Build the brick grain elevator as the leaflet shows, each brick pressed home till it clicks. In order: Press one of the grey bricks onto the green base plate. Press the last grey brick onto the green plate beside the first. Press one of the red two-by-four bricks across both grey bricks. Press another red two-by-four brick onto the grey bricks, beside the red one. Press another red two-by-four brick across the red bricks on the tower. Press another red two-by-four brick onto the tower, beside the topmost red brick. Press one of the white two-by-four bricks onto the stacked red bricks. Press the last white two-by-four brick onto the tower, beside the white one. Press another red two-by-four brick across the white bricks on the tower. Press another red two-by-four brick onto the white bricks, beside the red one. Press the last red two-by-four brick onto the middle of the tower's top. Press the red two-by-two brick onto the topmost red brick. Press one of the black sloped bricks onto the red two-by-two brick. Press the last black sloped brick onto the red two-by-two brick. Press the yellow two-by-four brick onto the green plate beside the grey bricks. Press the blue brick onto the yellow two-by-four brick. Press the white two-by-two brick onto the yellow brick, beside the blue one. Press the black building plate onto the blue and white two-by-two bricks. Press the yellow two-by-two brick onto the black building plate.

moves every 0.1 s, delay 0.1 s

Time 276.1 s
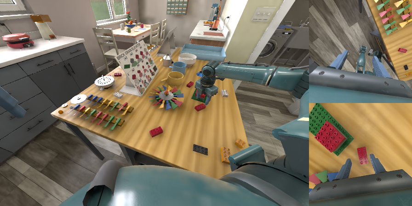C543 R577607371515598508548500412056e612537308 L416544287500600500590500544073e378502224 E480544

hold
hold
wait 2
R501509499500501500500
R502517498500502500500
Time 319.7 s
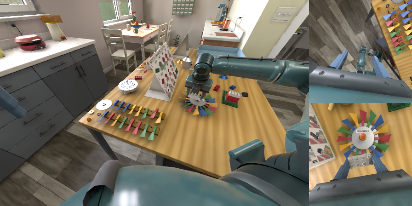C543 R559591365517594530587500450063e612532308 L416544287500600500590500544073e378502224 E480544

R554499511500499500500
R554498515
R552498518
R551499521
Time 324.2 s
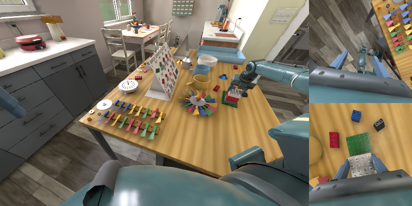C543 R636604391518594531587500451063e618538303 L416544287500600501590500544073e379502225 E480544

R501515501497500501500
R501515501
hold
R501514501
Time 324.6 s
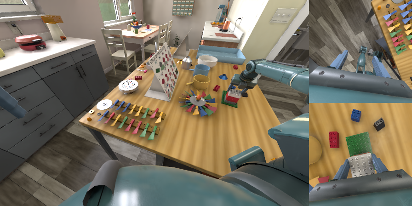C543 R636604392517594529587500451063e617538303 L416544287500600501590500544073e379502225 E480544

R501507500499500500500
R500501500500500500510
R500499500
hold
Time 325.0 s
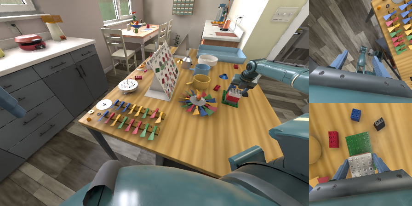C544 R636604390517594529587500451072e617538301 L416544287500600500590500544073e378502224 E480544

hold
R499498500
R500491500
R500481500
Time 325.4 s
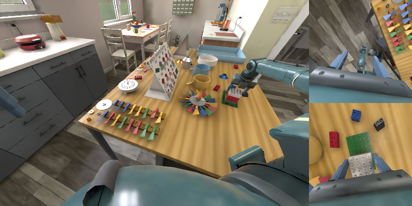C543 R636603390517594529587500451073e618538301 L416544287500600500590500544073e378502224 E480544

R500474500
R500473500
R500477500
R500483501
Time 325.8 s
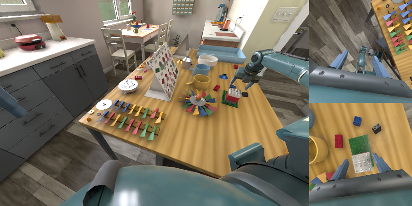C543 R636592391517594529587500451073e618536300 L416544287500600500590500544073e378502224 E480544

R500489501
R500493500
R500497500
hold
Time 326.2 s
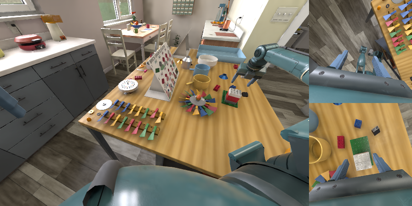C543 R636588391517594529587500451073e619535300 L416544287500600500590500544073e378502224 E480544

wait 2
E502500
E518500
E547500
E582500
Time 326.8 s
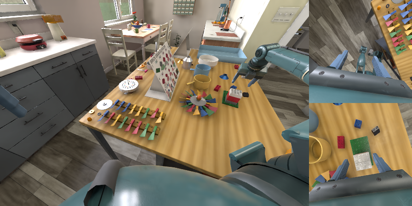C543 R638588389517594529586500449073e620535298 L417544288500600500591500542073e378502226 E481544

E608500
E619500
E611500
E585500
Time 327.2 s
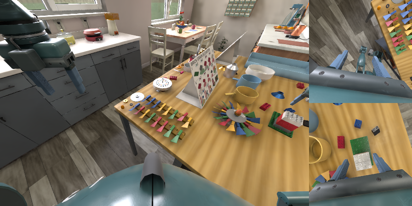C543 R687588326527594520561500420073e636535249 L445544317500600500600500505073e385502274 E503544

hold
hold
hold
hold
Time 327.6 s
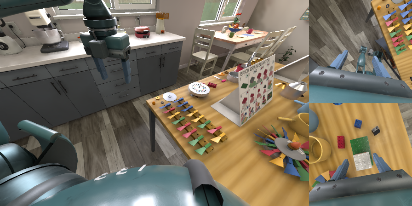C543 R706588271532594512536500407073e636535211 L471544329500600500597500477073e402502305 E519544

hold
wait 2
B500500499
B500502495
B500505488
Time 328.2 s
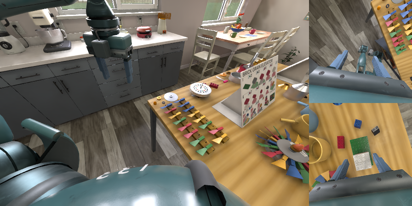C543 R707588268532594512535500406073e636535209 L472544330500600500597500476073e403502306 E520544

B501508479
B501511472
B501514465
B502516458
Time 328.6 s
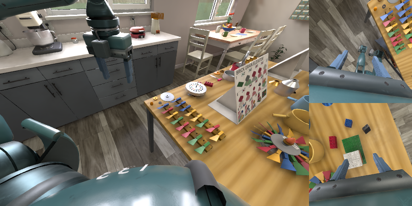C543 R707588268532594512535500406073e636535211 L472544330500600500597500476073e402502305 E520544

B503519451
B503521445
B503524439
B503525434
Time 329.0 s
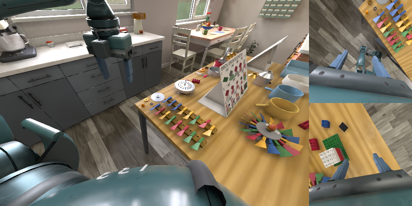C543 R707588268532594512535500406073e637535212 L472544330500600500597500476073e402502303 E520544

B504527429
B504529425
B504531421
B504532419
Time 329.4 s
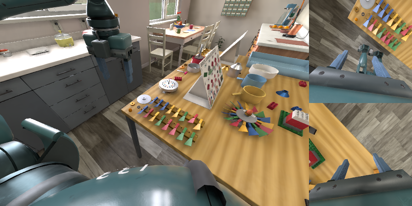C543 R707588268532594512535500406073e637535213 L472544330500600500597500476073e402502303 E520544

B505532416
B505533415
B506533414
B505533414
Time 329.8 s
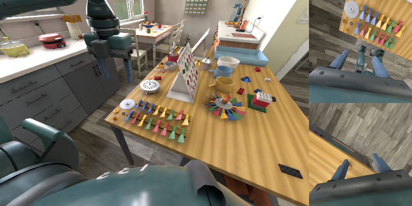C543 R707588268532594512535500406073e637535213 L472544330500600500597500476073e402502302 E520544

B505533414
B505533415
B505532417
B505531419
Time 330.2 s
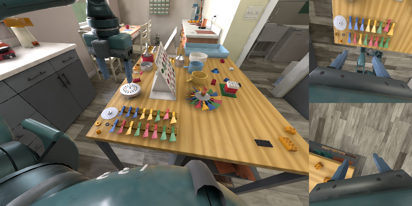C543 R707588268532594512535500406073e638535213 L472544330500600500597500476073e402502303 E520544

B504530423
B504529426
B504526431
B504524436
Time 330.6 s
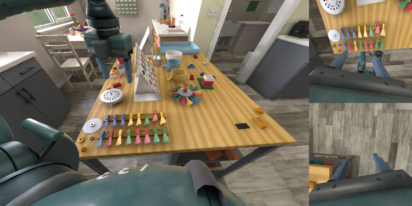C543 R707588268532594512535500406073e637535212 L472544330500600500597500476073e402502303 E520544

B503523441
B502521447
B502518454
B502515460
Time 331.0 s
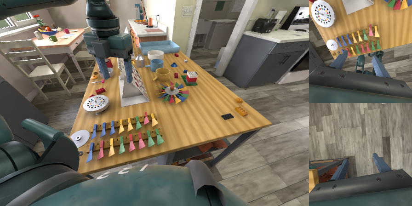C543 R707588268532594512535500406073e637535211 L472544330500600500597500476073e403502304 E520544

B501513467
B501510474
B500507482
B500504490
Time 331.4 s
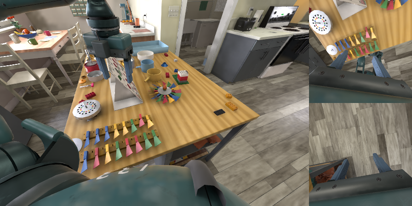C543 R707588268532594512535500406073e636535210 L472544330500600500597500476073e403502305 E520544

hold
hold
hold
hold
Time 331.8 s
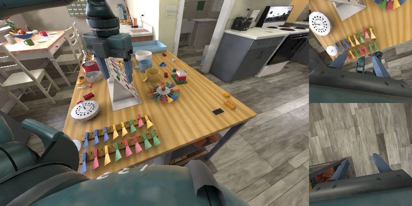C543 R707588268532594512535500406073e635535209 L472544330500600500597500476073e403502306 E520544

hold
L490501508501496500500
L479502516503492500505
L468506523504488499500
L461511525505485499500
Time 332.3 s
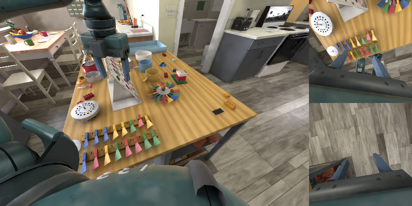C543 R707588268532594512535500406073e635535209 L468544333500600502598500481078e400504305 E520544

L459520523506482500500
L460527520507482500500
L461532519506482501500
L461533521506483501500
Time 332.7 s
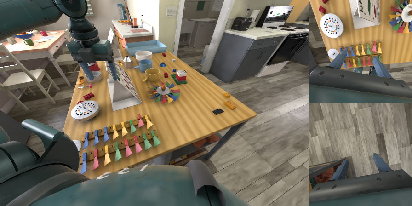C543 R707588268532594512535500406073e635535209 L452552343499600510600500505078e390516300 E520544

L461532525506484501500
L461530528505486501500
L461527532504487501500
L461525534504488502500
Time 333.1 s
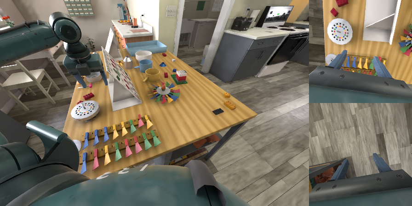C543 R707588268532594512535500406073e636535209 L435566353495599516596500529078e384527294 E520544

L462524536504488502500
L463523537504489502500
L463521539504489501500
L463521539504490501500
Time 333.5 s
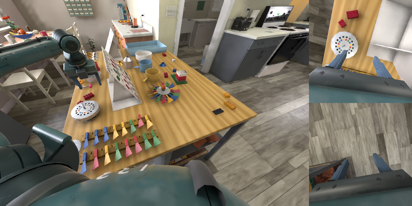C543 R707588268532594512535500406073e636535209 L418577367489597520589501546078e383530294 E520544

L464523539504490502500
L466525538504490502500
L467529536503490502500
L468532532503490501500
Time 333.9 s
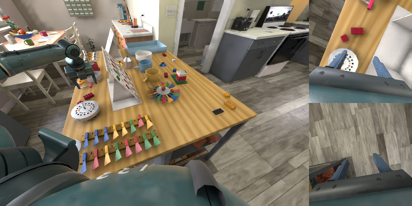C543 R707588268532594512535500406073e636535209 L402587383483596522581501559078e387529300 E520544

L470534528503491501500
L474532524503492502500
L482526519502494502500
L489520513502495501500
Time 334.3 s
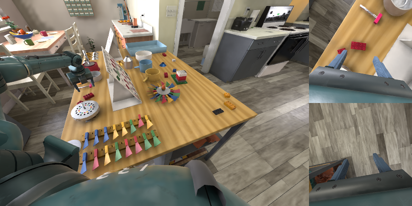C543 R707588268532594512535500406073e636535209 L388600394477595523572501570078e394531309 E520544

L494512508502497500500
L496507505501498500500
L499503503
hold
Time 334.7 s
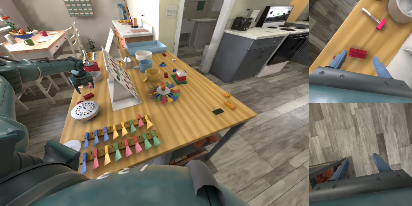C543 R707588268532594512535500406073e636535209 L384606398475594523568500573078e399534313 E520544

hold
hold
L500500500
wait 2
L497510498
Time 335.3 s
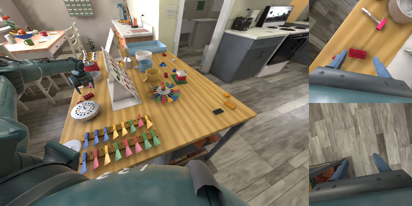C543 R707588268532594512535500406073e635535209 L384607398475594523568500574078e399534314 E520544

L495521497500499500500
L495527497
L497526499500499500500
L499521499
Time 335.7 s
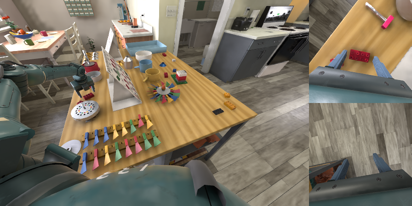C543 R707588268532594512535500406073e636535209 L383614397475594523567500574078e399537314 E520544

L500514499
L500507500
hold
hold
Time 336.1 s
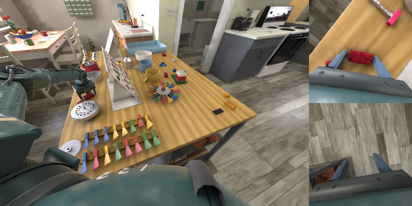C543 R707588268532594512535500406073e636535209 L382620397474594523567500575078e401540316 E520544

L500500500500500500460
L500500500500500500460
L500500500500500500460
L500500500500500500460
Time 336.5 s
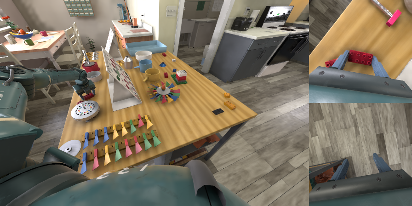C543 R707588268532594512535500406073e636535209 L382620397474594523567500575063e401540316 E520544

L500500500500500500490
L500500500500500500490
L500500500500500500490
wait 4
L500488500
L500475500
L500460500
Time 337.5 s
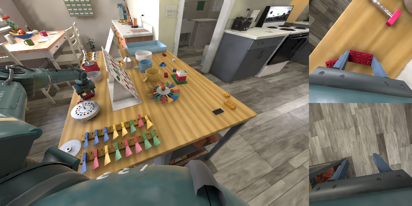C543 R707588268532594512535500406073e636535209 L382619397474594523567500575063e401539315 E520544

L499452500e491481491
L499447500e493479493
L499446500
L499445500500500501500
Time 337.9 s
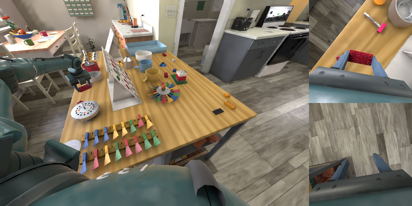C543 R707588268532594512535500406073e636535209 L382600397475594523567500575063e397532312 E520544

L499445500
L500446500
L500445500
L500445500500499501500e507480502
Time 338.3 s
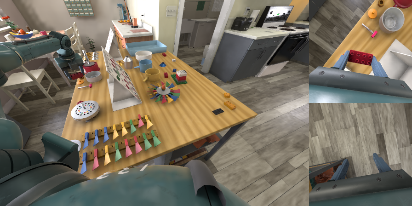C543 R707588268532594512535500406073e636535209 L382577397475594523567500574063e395525309 E520544

L499446500e510478504
L500445500e513478505
L500447500e516479507
L499450500
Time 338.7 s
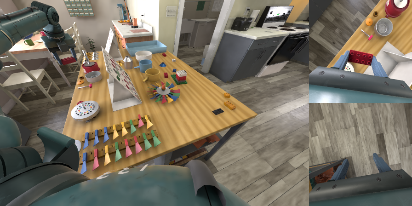C543 R707588268532594512535500406073e636535209 L382554396475594523567500575063e399517311 E520544

L499456501
L500467501
L500478501
L499486501
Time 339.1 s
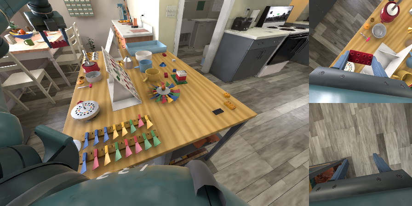C543 R707588268532594512535500406073e635535209 L382536397475594523567500574063e408509314 E520544

L499491502
hold
hold
hold
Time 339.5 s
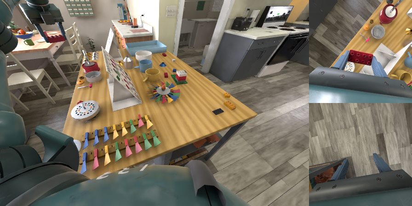C543 R707588268532594512535500406073e635535209 L382531397475594523567500574063e412507317 E520544

hold
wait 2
B499497497
B498491491
B496485483
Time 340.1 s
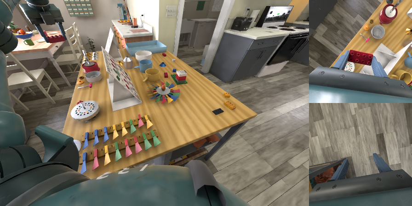C544 R707588268532594512535500406073e636535209 L382532397475594523567500574063e412507316 E520544

B495479477
B493474472
B492470467
B491467463
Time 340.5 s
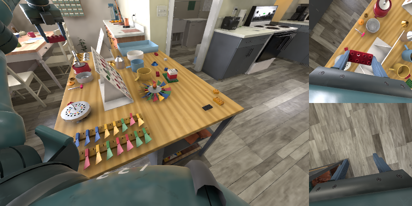C544 R707588267532594511535500406073e636535209 L382532397475594523567500574063e412507316 E520544

B490464461
B490463460
B490464460
B490466462
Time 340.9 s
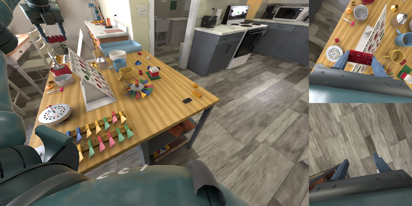C543 R707588268532594512535500406073e635535209 L382532397475594523567500574063e412507317 E520544

B491469465
B492472469
B494476474
B495481479
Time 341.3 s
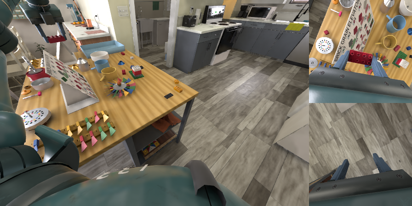C543 R707588268532594512535500406073e635535209 L382531397475594523567500575063e412507317 E520544

B497487485
B498493492
B503498498
B511500500
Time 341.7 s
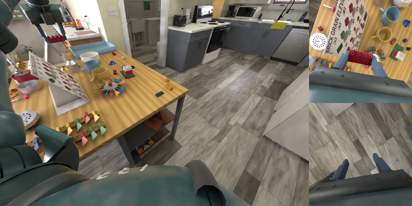C543 R707588268532594512535500406073e635535209 L382531397475594523567500574063e412507317 E520544

B523500499
B535500497
B545499495
B554498495
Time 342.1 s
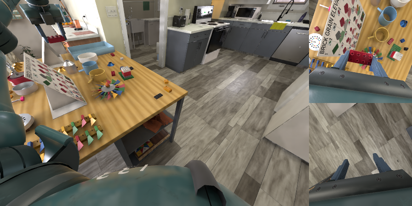C543 R707588268532594512535500406073e636535210 L382531397475594523567499574063e412507317 E520544

B560498494
B565498494
B568498494
L500500500 B569498494
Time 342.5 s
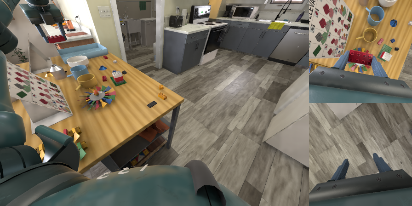C543 R707588268532594512535500406073e637535212 L382532397475594523567500574063e413507320 E520544

B567499494
B563499494
B557499495
B550498495
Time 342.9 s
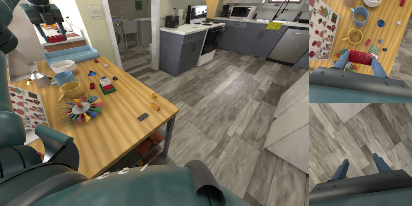C544 R707588268532594512535500406073e635535209 L382532397475594523567500574063e412507316 E520544

B541499496
B531499497
B519500499
hold
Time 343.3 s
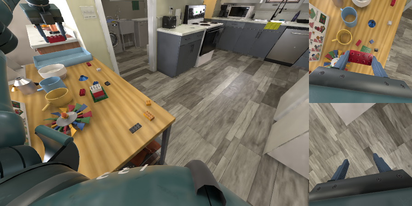C544 R707588267532594511535500406073e635535209 L382532397475594523567500574063e412507316 E520544

hold
hold
hold
hold
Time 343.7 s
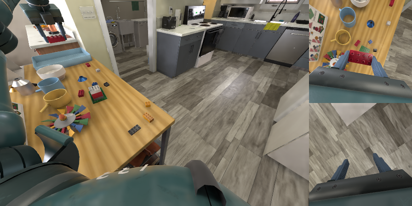C543 R707588268532594512535500406073e636535210 L382531397475594523567500574063e412507317 E520544

hold
hold
L502496499500506500500
L505493498500513500500
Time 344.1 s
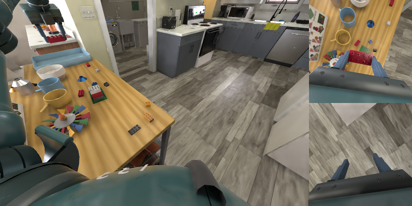C543 R707588268532594512535500406073e636535209 L382532397475594523567500574063e412507317 E520544

L506495497500517500500
L506501497500519500500
L507508498500519500500
L507513499500519500500
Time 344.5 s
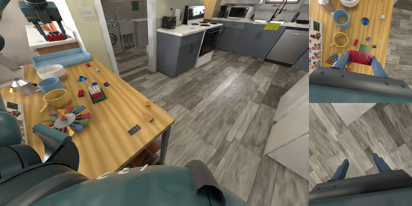C543 R707588268532594512535500406073e635535209 L384530396480594528582500558063e406508313 E520544

L506519499499519500500
L506524499499520500500
L506529500500519499500
L506532500500519499500
